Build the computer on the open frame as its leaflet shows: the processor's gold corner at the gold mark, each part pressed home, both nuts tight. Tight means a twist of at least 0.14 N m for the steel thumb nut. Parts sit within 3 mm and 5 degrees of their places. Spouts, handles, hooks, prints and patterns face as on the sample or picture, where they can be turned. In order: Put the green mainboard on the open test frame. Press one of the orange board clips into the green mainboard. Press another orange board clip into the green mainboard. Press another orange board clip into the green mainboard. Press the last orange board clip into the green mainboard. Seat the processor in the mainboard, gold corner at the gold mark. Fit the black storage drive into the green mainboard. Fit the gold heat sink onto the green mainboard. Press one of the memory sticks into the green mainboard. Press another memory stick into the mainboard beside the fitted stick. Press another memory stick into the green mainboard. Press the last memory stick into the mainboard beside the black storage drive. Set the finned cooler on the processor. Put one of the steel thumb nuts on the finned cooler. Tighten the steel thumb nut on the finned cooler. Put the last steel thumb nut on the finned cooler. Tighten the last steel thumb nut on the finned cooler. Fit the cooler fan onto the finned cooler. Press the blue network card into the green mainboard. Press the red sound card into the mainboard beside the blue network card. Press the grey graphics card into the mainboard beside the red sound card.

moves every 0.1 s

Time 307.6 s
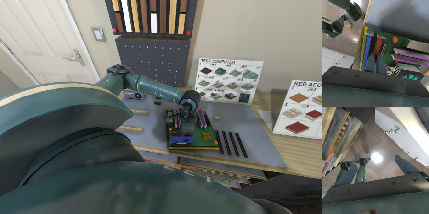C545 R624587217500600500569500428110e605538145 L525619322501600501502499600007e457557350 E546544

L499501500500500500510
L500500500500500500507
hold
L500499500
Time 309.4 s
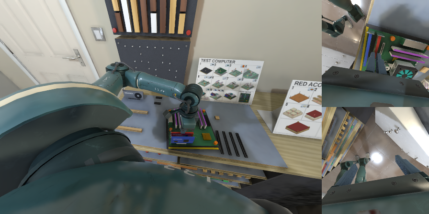C545 R624587217500600500569500428110e604538145 L525612322500600501501499600000e457555350 E546544

hold
L500502500
L500505500
L500507500
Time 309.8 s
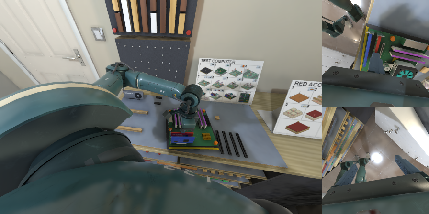C545 R624587217500600500569500428110e604538145 L525613322500600501501499600000e457555350 E546544

L499508500
L499509499
L499509499
L498511499499500501500
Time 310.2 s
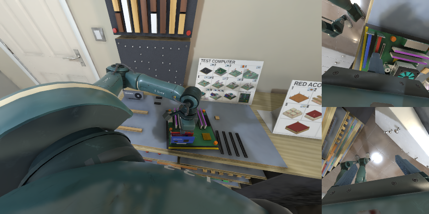C545 R624587217500600500569500428110e605538145 L525615322500600501501499600000e457556350 E546544

hold
hold
hold
L498513499
L498516499
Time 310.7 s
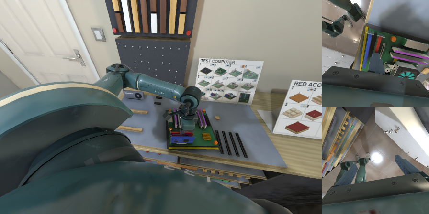C545 R624587217500600500569500428110e605538145 L525615322500600501501499600000e457556350 E546544

L498518499
L497520499
L497521499
Le500503499
hold
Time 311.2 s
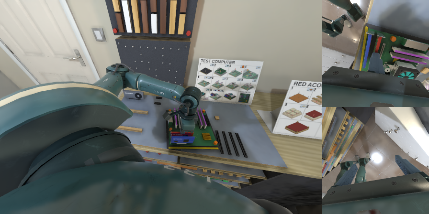C545 R624587217501600500569500428110e605538145 L526615322500600502501498600000e457556351 E546544

hold
hold
hold
L497517499
L498513499
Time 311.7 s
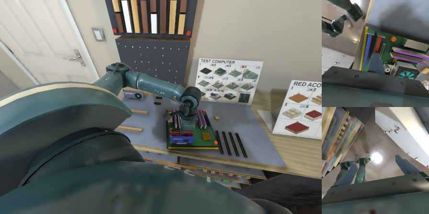C545 R624588217500600500569500428110e605538145 L525615322500600501501499600000e457555351 E546544

L499506499
L499499500
L500494500500500500500
L501491500
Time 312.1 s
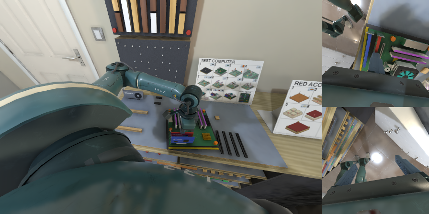C545 R624587217500600500569500428110e604538145 L525613322500600501501499600000e457555350 E546544

hold
L500499500
hold
hold
L497497504500500500540
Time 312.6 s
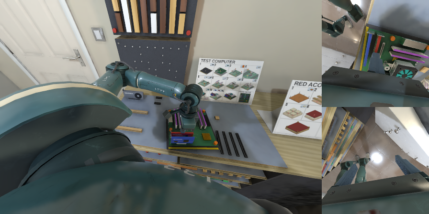C545 R624587217500600500569500428110e604538145 L525613321500600501501499600000e457554350 E546544

L492494509
L485490517500501500500
L478488525
L471489534500502500500
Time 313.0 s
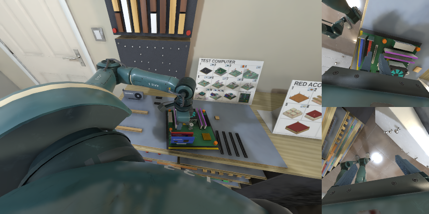C545 R624587217500600500569500428110e604538145 L519608329500600501502499600025e448551349 E546544

L466494538
L464499540500502500500
L464502541500503500500
L465504541
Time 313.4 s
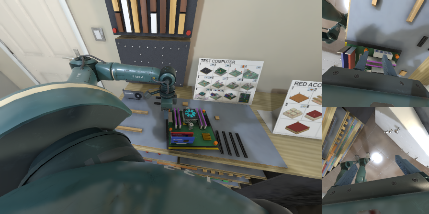C545 R624587217500600500569500428110e604538145 L504607346500600501505499600040e430546344 E546544

L464504541500502500500
L464503540500502500500
L464503542500502500500
L465504541500503500500
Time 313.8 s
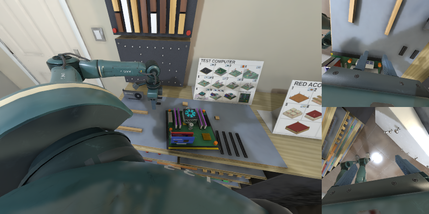C545 R624587217500600500569500428110e604538145 L488608364500600500508500600040e419543338 E546544

L464504541
L464503541501502500500
L464503541501503500500
L465504540
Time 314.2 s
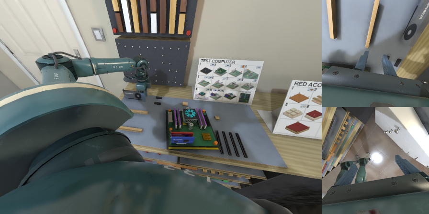C545 R624587217500600500569500428110e604538145 L472610382500600501512499599040e415542335 E546544

L465504541500502501500
L465503541500503501500
L466503540
L468503537501502500500
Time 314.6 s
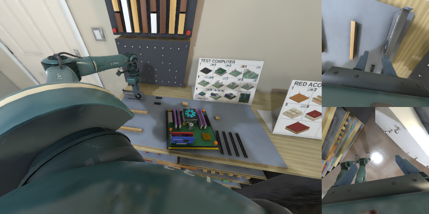C545 R624587217500600500569500428110e604538145 L456611399499600500515500599040e418543337 E546544

L473503531501502500500
L481502522
L489502513e507499506
L496501506
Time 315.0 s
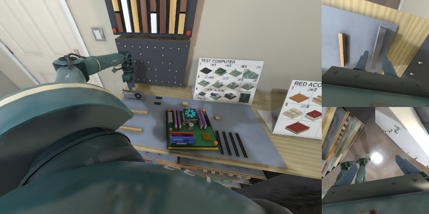C545 R624587217500600500569499428110e604538145 L447612409500600500517500599040e423545340 E546544

hold
L500500500500501500500
hold
hold
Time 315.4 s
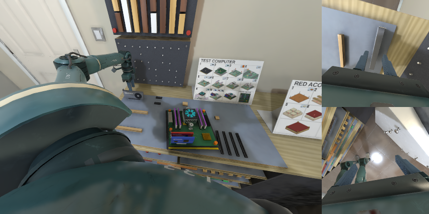C545 R624587217500600500569500428110e604538145 L447612410500600500517500598040e423544340 E546544

hold
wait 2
L501505501
L501510501500499500500
L501516501
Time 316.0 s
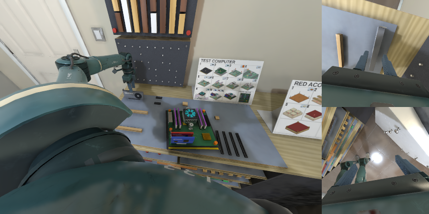C545 R624587217500600500569500428110e604538145 L447616410500600500516500599040e424545341 E546544

L500519500
L500517500
L500512500
L500506500
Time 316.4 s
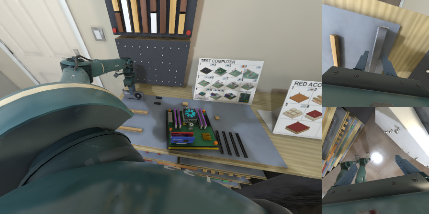C545 R624587217500600500569500428110e604538145 L447621410499600500516500599040e425547341 E546544

hold
hold
L501500500500500500460
hold
L500500500
